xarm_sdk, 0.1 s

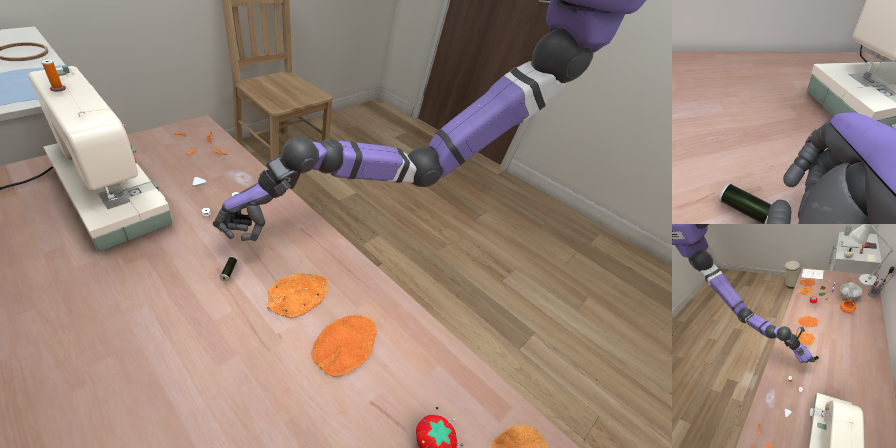R 623 -367 69, 38 24 -90, 55 -83 1, 1, tips 18 33 104, 18 63 105, 6 36 87, -9 32 78, -18 32 70. Base. Camera 993 117 688, -62 -40 -68, -61 78 10
arm.set_servo_cartesian([622.6, -366.9, 68.7, 179.3, -26.5, 33.9])
arm.set_gripper_position(11)
arm.move_thumb(17.9, 33.3, 104.2)
arm.move_index(18.2, 62.7, 104.5)
arm.move_middle(6.0, 36.3, 86.7)
arm.move_ring(-8.9, 31.6, 78.1)
arm.move_little(-18.3, 32.2, 69.9)
base.move(0.0, 0.0, 0.0)

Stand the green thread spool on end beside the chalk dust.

arm.set_servo_cartesian([624.4, -375.5, 66.6, 179.8, -28.1, 30.4])
arm.set_gripper_position(9)
arm.move_thumb(17.5, 33.4, 104.2)
arm.move_index(18.1, 62.8, 104.5)
arm.move_middle(5.7, 36.5, 86.6)
arm.move_ring(-8.9, 31.4, 77.5)
arm.move_little(-17.6, 32.7, 70.3)
base.move(0.0, -0.2, 0.0)
